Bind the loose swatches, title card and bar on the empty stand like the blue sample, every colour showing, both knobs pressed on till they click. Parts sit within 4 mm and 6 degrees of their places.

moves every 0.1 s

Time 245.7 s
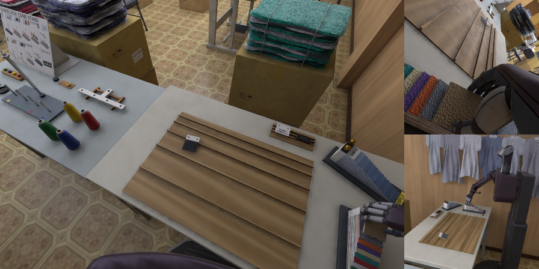C554 R621638276507599514419497559049t513511605i518571606m503573605r490576602l477569592e615553213 E515554

R500497501488500503500t500506499i500495499
R500497502488500503500t500504500i500496500m500494500r500499500
R500497502488501503500t500502500i499498500m500495500
R501497501488501503500t500501500m500496500
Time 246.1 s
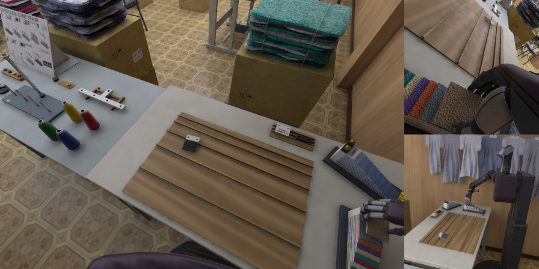C554 R621637276502600499419503559049t513510605i518570605m503573606r490576602l477568592e616553218 E515554

R501498500492500502500i500499500
R500499500496500501500t501500500
Rt500499500
hold
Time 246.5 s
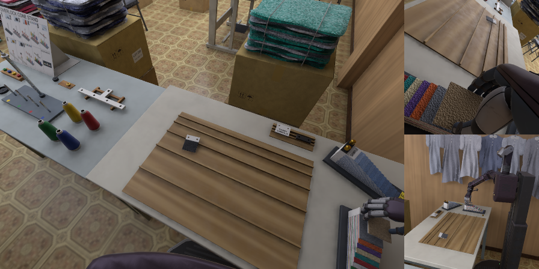C554 R621636276500600491419505559050t513510605i518571605m503573606r490576602l477567592e616553220 E515554

R500501499t500499500i500499500
R500498499
R500493499t500499500
R500491499
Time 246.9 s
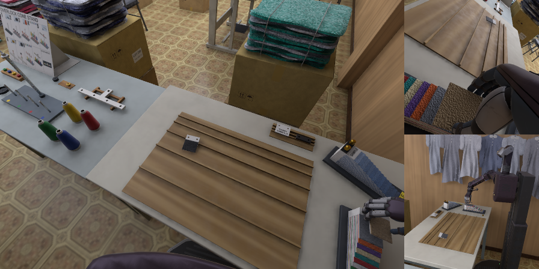C554 R621634275500600491419505559050t512509605i518570605m503572606r490576602l477567592e616553220 E515554

Rt500499500i499500500m500498500r500495500l501504500
Rt500499500i500501500r500494500
Rm500498499r500493500
R500499501r500493500l500502500
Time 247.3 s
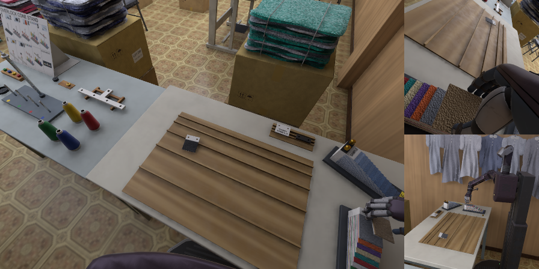C554 R621634275500600491419506559050t512508605i518571605m504571605r490574602l478571592e616553219 E515554

Rt499493500r500493500l499502500
Rt499496501
Rt499496501
Rt499496500
Rt499494500
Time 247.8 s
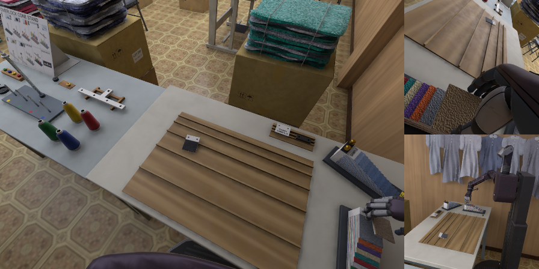C554 R621634276500600491419505559057t511502605i518571605m504571605r490573602l477573592e616553219 E515554

Rt499493499
Rt499494499
Rr499494500
hold
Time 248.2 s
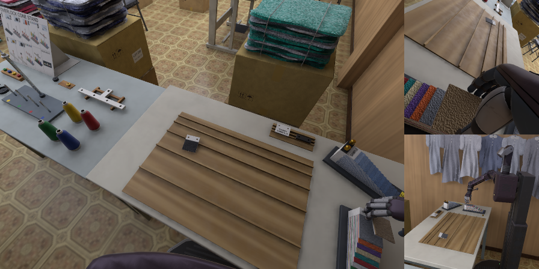C554 R621634276500600491419505559064t510495604i518571605m504571605r490573602l477573592e616553219 E515554

hold
Rm500498500r500495500
hold
hold
hold
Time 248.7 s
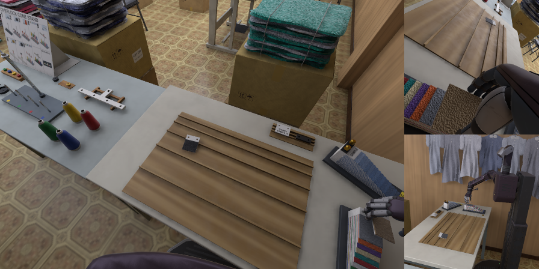C554 R621634276500600491419505558064t510495604i518571605m504571605r490574602l477573592e616553219 E515554

R501500500501499502500e501497505
R502500500503498504500e502497507
R502501501504496506500
R503502501505496506500
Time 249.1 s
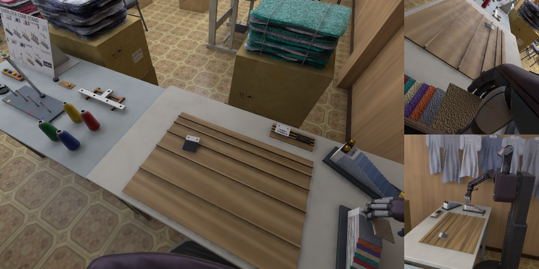C554 R621634276496600494417500556064t510495604i518571605m504571605r490573602l477573592e617553222 E515554

R503502500505495507500
R503502500505494508500
R503502500505494509500
R502502501506494509500
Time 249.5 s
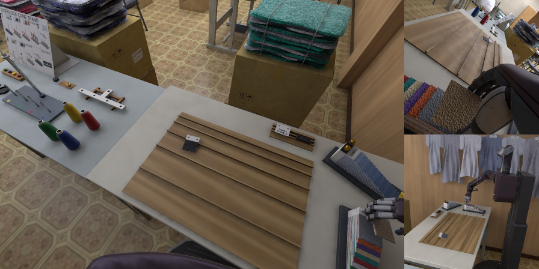C554 R622635276485599500414487549064t510495604i518571605m504571605r490573602l477573592e617555228 E515554

R502502501506495508500
R501502501505495507500
R500502500504496506500e499508520
R500501500504497505500e498503519
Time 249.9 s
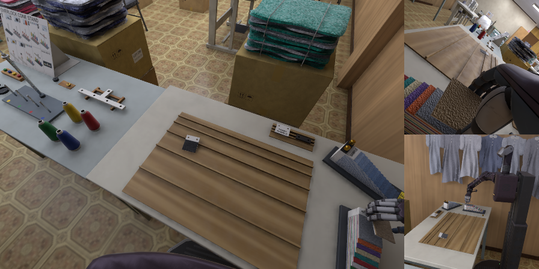C554 R622636276475597505412475541064t510495604i518571605m504571605r489572602l477573592e616558234 E515554

hold
hold
Rm499498500
hold
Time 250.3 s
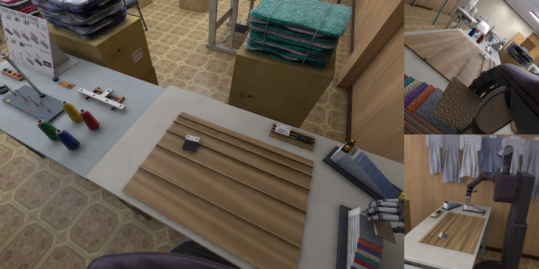C554 R622636276473596507412472539064t510495604i518571605m504571605r489571602l477573592e616558237 E515554

hold
Rt501503500
Rt501504501
Rt501505501
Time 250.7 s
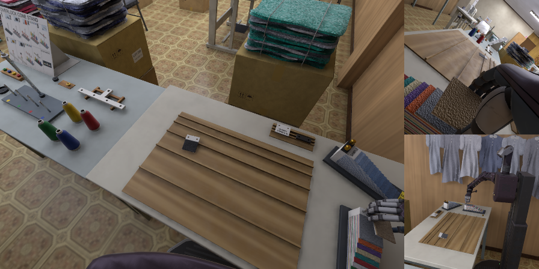C554 R622636276473596507412472539062t511497605i518571605m503571605r489571602l477573592e616558237 E515554

Rt501506500
Rt501504500
Rt501504500
Rt501506500
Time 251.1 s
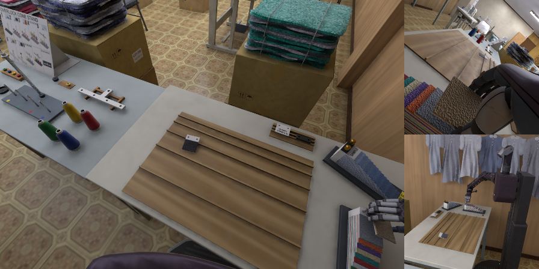C554 R622636276473596507412472539057t512502605i518571605m503571605r489571602l477573592e616558237 E515554

hold
Rt502506500
Rt502507500
R499499500t502508500
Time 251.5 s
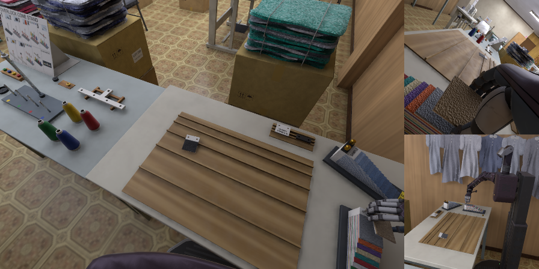C554 R622636276473596507412472539055t513504605i518571605m503571605r489572602l477573592e616558237 E515554

Rt501508499
hold
R499500500501502499500
R498501500502505497500
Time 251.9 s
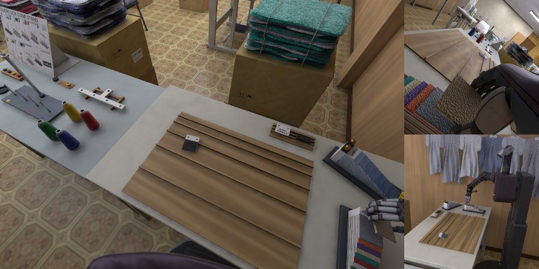C554 R622636276473596507413472540053t514506604i518572605m503571605r489572602l477573592e616557237 E515554

R497502500503507494500
R496501500503506493500
R496501499502504492500e501496477
R497501500501502492500e500498480
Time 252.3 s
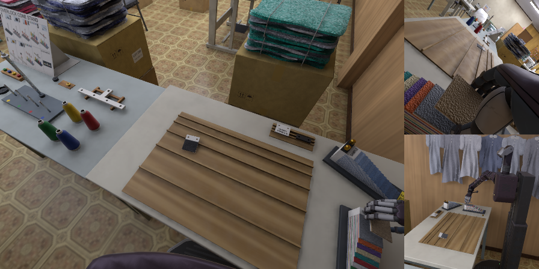C554 R622637277482598512414478546053t514506604i518572605m503571605r489572602l477573592e616555229 E515554

R497501500499501491500
R497501500497501491500
R497501500496500491500
R497501500495500491500
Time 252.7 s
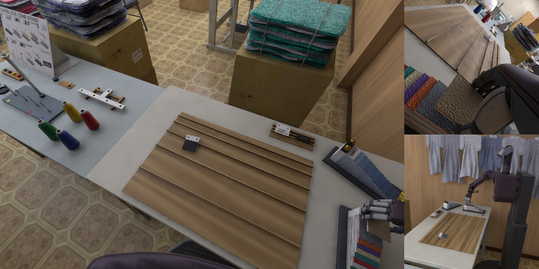C554 R621638277494599509412490547053t513506604i518572605m503571605r489572602l477573592e616554224 E515554

R498501501496500492500
R498500501497500493500
hold
R499499500499500498500
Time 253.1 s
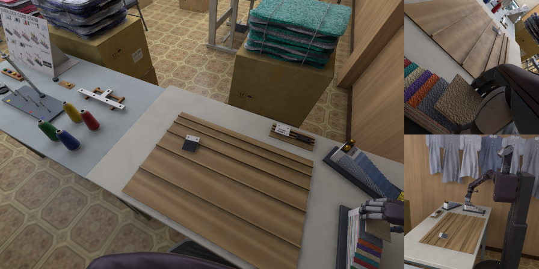C554 R621638277503600505412501547053t514506604i518572605m503571605r489572602l477573592e616553222 E515554

hold
hold
R499500500501499499500
R499501499502498499500e498504497
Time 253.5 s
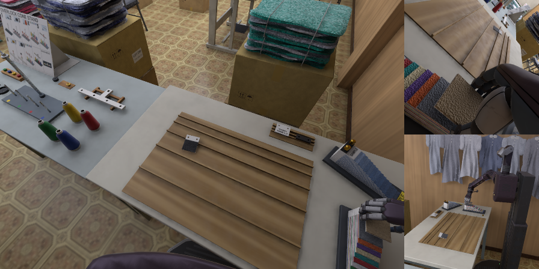C554 R621638277504600505411501546053t514506604i518572605m503571605r489572602l477573592e616553222 E515554

R499503499
R499505499
R499507500
R499509500
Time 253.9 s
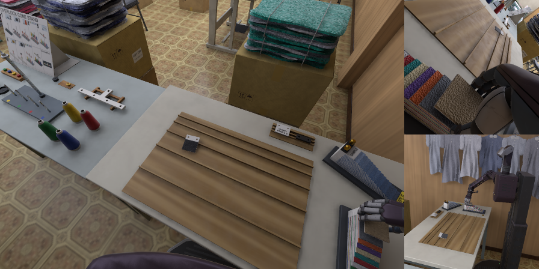C554 R621640277504600506411501545053t514506604i518572605m503571605r489572602l477573592e616554222 E515554

hold
hold
hold
Rt499503501m500498500r500497500
